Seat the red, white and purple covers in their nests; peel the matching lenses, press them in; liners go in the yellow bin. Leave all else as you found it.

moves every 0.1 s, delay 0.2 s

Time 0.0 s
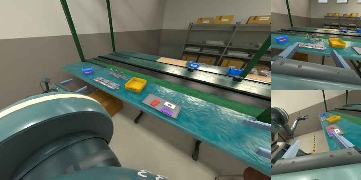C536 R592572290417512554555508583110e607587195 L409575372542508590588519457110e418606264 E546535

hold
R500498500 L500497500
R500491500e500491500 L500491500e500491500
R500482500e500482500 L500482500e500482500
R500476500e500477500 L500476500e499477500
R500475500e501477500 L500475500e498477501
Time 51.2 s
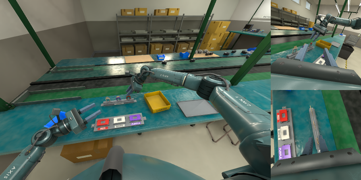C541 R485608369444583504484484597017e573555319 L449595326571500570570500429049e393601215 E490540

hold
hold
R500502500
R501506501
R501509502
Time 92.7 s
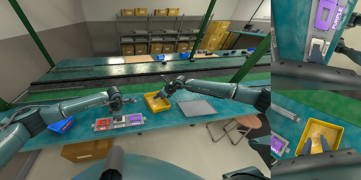C541 R536617369459584536565500576030e610552298 L475628329501600500516500401000e410569289 E490540

hold
hold
hold
L499512500
L499507499
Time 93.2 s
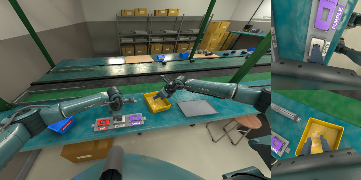C541 R536617369459584536565500576030e610552298 L475628329501600501516501401000e410569289 E490540

L499501499
L500495500
L500492500
hold
hold
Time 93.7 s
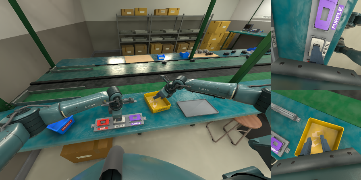C541 R536617369459584536565500576030e610552298 L475627328500600500516500401000e410568289 E490540

hold
L499490500502499497500
L499480500504497493500
L498472500505496489500
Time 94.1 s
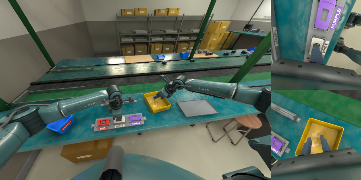C541 R536617369459584536565500576030e610552298 L475626328500600500516500401000e410568289 E490540

R500499500 L496471500507495485500
R498491500501497500500 L494478500508495483500
R492482499502492500500 L492487499508495484500
R476481499502488500500 L491492499508495484500
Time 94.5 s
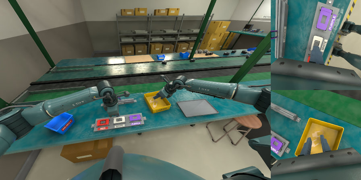C541 R536617369458584536565500576030e610552298 L474615328516598509522505403000e401566284 E490540

R459484499503485499500 L491493499508495483500
R449487498503483499500 L490494499508495483500
R447490497503483500500 L490493499508495484500
R446493498503483500500 L491493499508495484500
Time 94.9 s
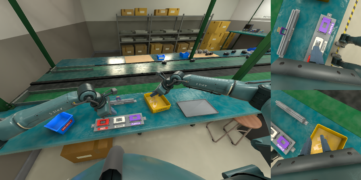C541 R529610369454583532555498584030e606551302 L470610328535591521530510405000e388569272 E490540

R446497498504483500500 L491493499508495484500
R446499498504483500500 L490493499508495483500
R448501497504482500500 L489492499508495483500
R449502497504482500500 L489492499508494484500
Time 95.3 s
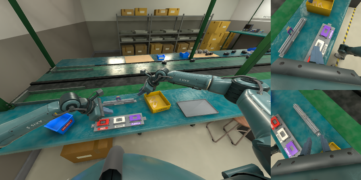C541 R503606368447582522528493596030e592553311 L466607328555575536542513410000e379571257 E490540

R451504497504482500500 L489492499508494484500
R455504498503483500500 L489492498508495483500
R460503498503486500500 L489491499508495483500
R471502498502490500500 L489491499508495484500
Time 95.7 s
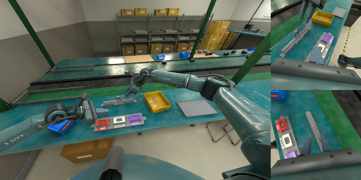C541 R483607366443581513505488599030e574556318 L461604327566557548551512415000e373571244 E490540

R483501499502494500500 L489491499508495484500
R493500500501497500500 L488491499508495484500
R498500500 L489491499508495484500
L490491499508495485500
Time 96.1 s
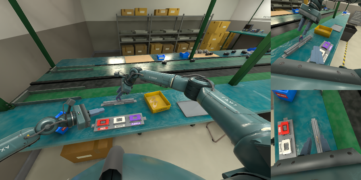C541 R467608365441581504485484598030e561558320 L456599327574530560561508421000e372572233 E490540

L490493498507495486500
L492495499505497490500
L495497500503498494500
L498498500502499497500
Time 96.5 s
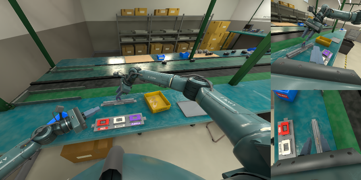C541 R467608365441581504484484597030e560558320 L450596326573506568568501427000e379587220 E490540

hold
hold
hold
R499505501500500500483 L500499500500500500537
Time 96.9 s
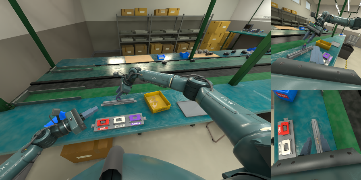C541 R467608365441581504484484597030e560558320 L448595326572500570570500428000e383591217 E490540

R499510502
R499512502 L500500500
R499511502
hold
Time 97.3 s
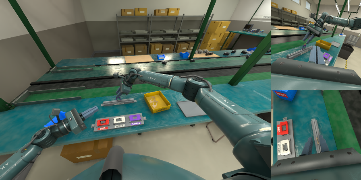C541 R467610366441581504484484597024e559559320 L448595326572500570570500428002e383591217 E490540

R500502501
hold
hold
R500500500500500500495
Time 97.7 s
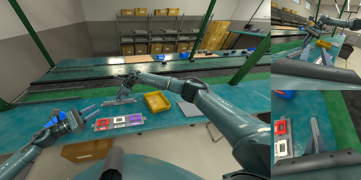C541 R466613366441581504484484597013e558560320 L449595326572500570570500428037e383591217 E490540

hold
R500500500500500500497
R500500500500500500497
R500499499
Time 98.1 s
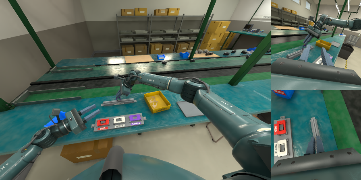C541 R466613366441581504484484597004e558560320 L449595326572500570570500428037e383591217 E490540

R501492498
R501484498500501500500
R502474498499506501497e511481503
R503468498498511501500e514477503
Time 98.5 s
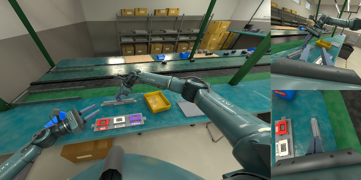C541 R466611366441581504484484597001e559559320 L449595326572500570570500428037e383591217 E490540

R505465497497515501500e515478502
R506467496497518501504
R508476495497519501500
R509487494496518501500
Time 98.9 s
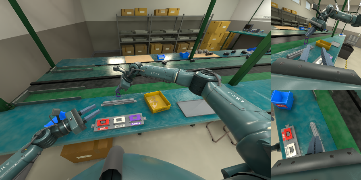C541 R468598365442580512502487599001e564551321 L449595326572500570570500428037e383592217 E490540

R511495493496518501500
R512497493497518501500
R512498492497519501500
R511499492496519501500 L501500501
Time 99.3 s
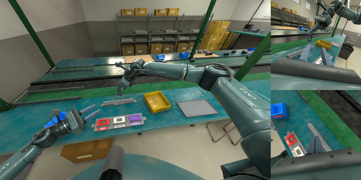C541 R472592363445580523526491596001e571545320 L449595326572500570570500428037e383592217 E490540

R511498492496518501500 L508501507
R511499492497518501500 L517502514
R511499493497516500500 L527504523
R509499494497514500500 L535505530
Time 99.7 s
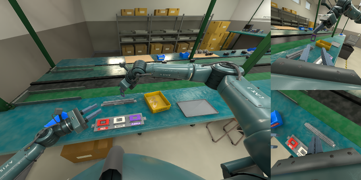C541 R477591359452581534554496584001e575543319 L451595328572500570570500428037e384592219 E490540

R506499496498510501500 L539505534
R504500497499506501500 L540505534
R504500497499505500500 L537505531500500501500
R503500498499504500500 L532505527
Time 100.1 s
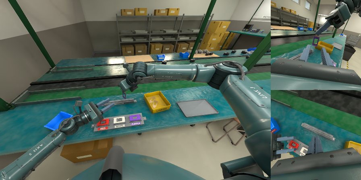C541 R481591356458582540569499573001e577542319 L466597341572500570570500428037e389596235 E490540

L523504520
L514502512
L506501505
hold
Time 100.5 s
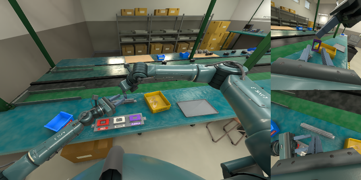C541 R482591356460582541572500570001e577542319 L478599351572500569569500428037e396597251 E490540

hold
L500500500
hold
hold
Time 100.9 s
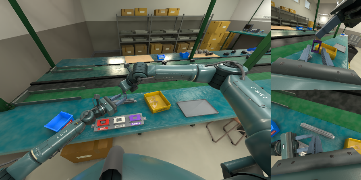C541 R482591356460582541572500570001e577542319 L480599352572500570570500428037e397597252 E490540

hold
hold
hold
hold
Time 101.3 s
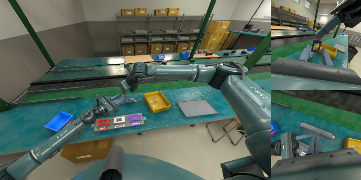C541 R482591356460582541572500570001e577542319 L480599352572500570570500428037e397597252 E490540

hold
hold
hold
L502499501502500498500
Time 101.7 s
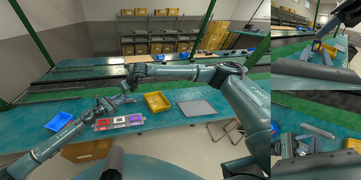C541 R482591356460582541572500570001e577542319 L480599352572500570570500428037e397597252 E490540

L504499502504501496500
L505500503504502495500
L504501503504501494500
L504500503505501494500
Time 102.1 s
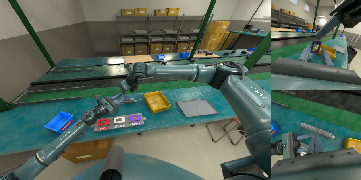C541 R482591356460582541572500570001e577542319 L481599353572495569569500427037e402602250 E490540

L504500503505501495500
L505499505503500496500
L505499505501500498500
L503499503
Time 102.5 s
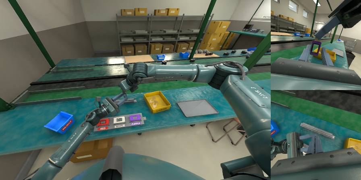C541 R482591356460582541572500570001e577542319 L482599354573486567568499427037e414609248 E490540

hold
hold
hold
hold
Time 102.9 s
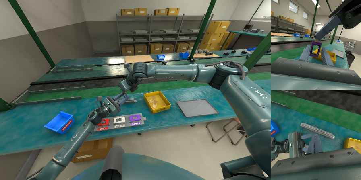C541 R482591356460582541572500570001e577542319 L483599355572484567568499427037e417610248 E490540

hold
hold
L499500500499500501500
L499500500498499502500
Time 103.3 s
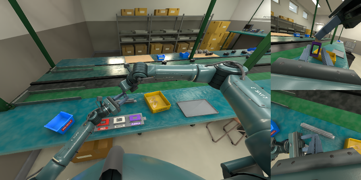C541 R482591356460582541572500570001e577542319 L483599355572484567568499427037e417610248 E490540

L499500500498499502500
L499500499499499502500
L499501499499499503500
L499500500498499503500
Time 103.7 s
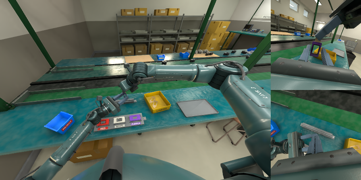C541 R482591356460582541572500570001e577542319 L483599355572487568569499427037e414609249 E490540

L499500500498499502500
L499501500498499502500
L499500500498499503500
L499500500498499503500
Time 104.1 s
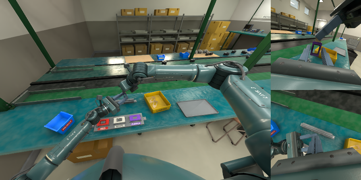C541 R482591356460582541572500570001e577542319 L483599355572491569570500428037e409606250 E490540

L499501500498499502500
L499500499499499502500
hold
L499501500
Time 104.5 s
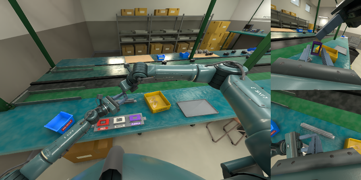C541 R482591356460582541572500570001e577542319 L482599355571496571571500429037e404602252 E490540

L499501500499500500500
L500500500
hold
hold
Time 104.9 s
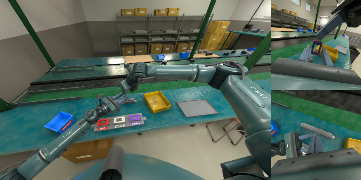C541 R482591356460582541572500570001e577542319 L482599355570497571571500430037e402601253 E490540

hold
L501500500500501500500
L502499500
hold
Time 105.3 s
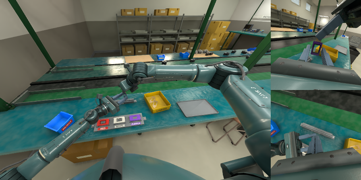C541 R482591356460582541572500570001e577542319 L482599355571497571571500429037e402600253 E490540

hold
hold
hold
hold
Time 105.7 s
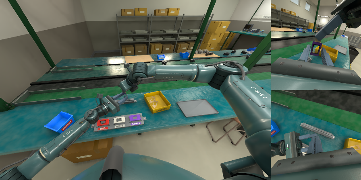C541 R482591356460582541572500570001e577542319 L483599355571497570570500429037e402600254 E490540

hold
L500500500500500500495
hold
L500500500500500500495
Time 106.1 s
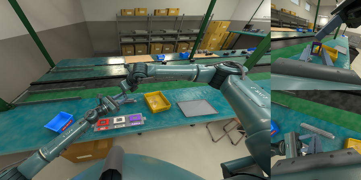C541 R482591356460582541572500570001e577542319 L483599355571497570570500429037e402600253 E490540

L500500500500500500495
hold
L500500500500500500495
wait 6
R501501500498500502500
R502501502495500505500
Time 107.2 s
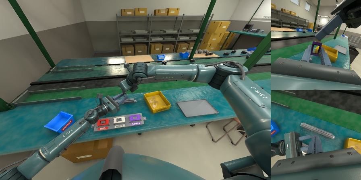C541 R482591356460582541572500570001e577542319 L483599355571497570570500429029e402600253 E490540

R503501503493500508500
R503501503491500509500
R504501504491500510500
R504502505491500510500
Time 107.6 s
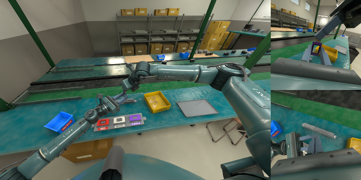C541 R482591356454581536571509570001e580544318 L483599355571497570570500429029e402600253 E490540

R505503505491500509500
R505503505491500509500
R506505506492500509500
R507508507493500508500
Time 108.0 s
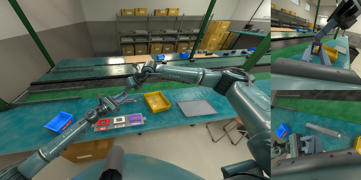C541 R484592358444579526569526567001e585548316 L483599355571497570570500429029e402600254 E490540

R510511509495500505500
R512513512
R514516514499500501500
R515516514
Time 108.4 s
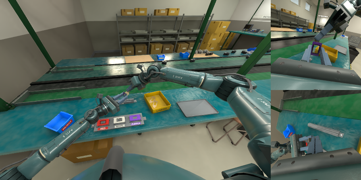C541 R487595361435574517565543563001e588553314 L483599355571497570570500429029e402600253 E490540

R513514512
R509510509
R504505505
hold
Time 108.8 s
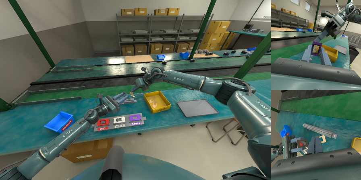C541 R493602367434573516564544563001e589557312 L483599355571497570570500429029e402600253 E490540

hold
hold
hold
R510500501502498498500 L502502499498502504500
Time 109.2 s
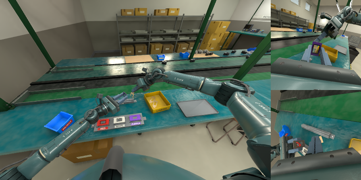C541 R495603368434573516564544563001e589557312 L483599355571497570570500429029e402600253 E490540

R520500502505496496500 L505503497496503507500
R527500503506494495500 L506504495496503509500
R530500503507492494500 L506505494495503511500
R534499504508492493500 L504506494494504512500
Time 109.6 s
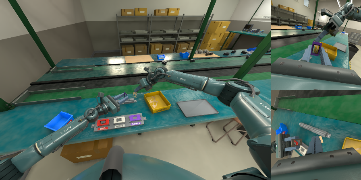C541 R500603369436575517563538567001e591557311 L484600354573505568568502427029e397594258 E490540

R537499505509491493500e517491491 L503508493493504513500
R540500505509490492500 L506509492492505514500
R543505506510490491500 L507508492492505516500
R544513506510490491500 L507508492492505517500
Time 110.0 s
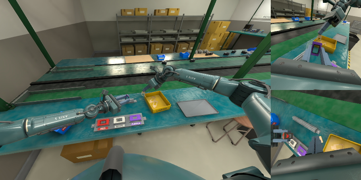C541 R515603371442579519557523579001e598554307 L487602351574523563563507423029e389568273 E490540

R538523505509491492500 L507508492492505517500
R529531504507493494500 L507508492491505518500
R519529503505495496500 L507508491491505518500
R512519502503497498500 L506507491492505517500
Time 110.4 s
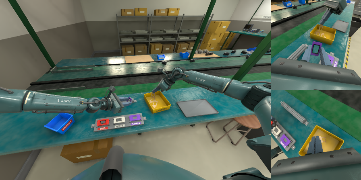C541 R532610373449583522547505588001e605554302 L491606347570548552554512417029e396540286 E490540

R506509501 L506507491492506517500
R502503500 L506506491492506517500
L506505492493504515500
R499499500500500499500 L505504493494503512500
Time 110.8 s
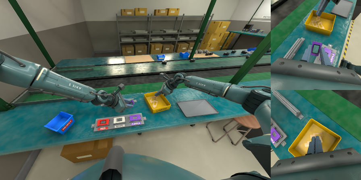C541 R537617374451584523543500590001e606557300 L494609343559571539543514411029e415517292 E490540

L505504493494504510500
R499500500 L505504493494504512500
L506505492493505514500
L506505491492505516500
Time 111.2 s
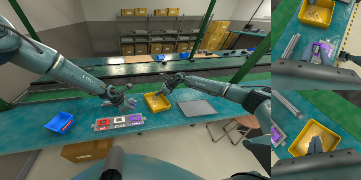C541 R537617374451584523543500590001e606556301 L496611339547584529535512407029e433507293 E490540

L506506490492505517500e528500499
L505510491492505517500e523508503
L504515492492505516500e520516506
L502521493492505515500e518523508
